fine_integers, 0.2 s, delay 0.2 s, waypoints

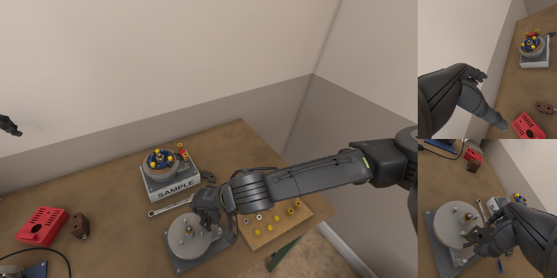R 370 1 115, 0 0 -100, 51 86 0, 28, tips 13 12 104, 13 66 105, 5 38 53, -9 35 47, -18 35 43. L 422 426 332, 0 0 -100, -95 32 0, 81, tips 13 10 103, 18 -89 104, 3 -90 105, -11 -90 102, -24 -88 86. Base. Camera 136 -1 610, 73 -2 -68, -3 -100 0
36986,130,11467,8356,30227,-33,2793,1266,1167,10438,1265,6636,10536,515,3805,5289,-877,3544,4696,-1822,3465,4294,42169,42646,33162,18365,-25459,37,8060,1265,1035,10330,1774,-8904,10425,333,-8953,10525,-1054,-9011,10210,-2366,-8787,8574,0,0,0

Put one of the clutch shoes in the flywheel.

35436,1779,9867,8399,30245,50,1309,1294,2452,10249,1381,5379,10341,542,3705,5431,-802,3477,4755,-1787,3463,4291,42207,42610,33102,18411,-25463,-18,8060,1263,1034,10330,1774,-8904,10425,333,-8954,10525,-1054,-9011,10210,-2366,-8788,8574,-9,4,0
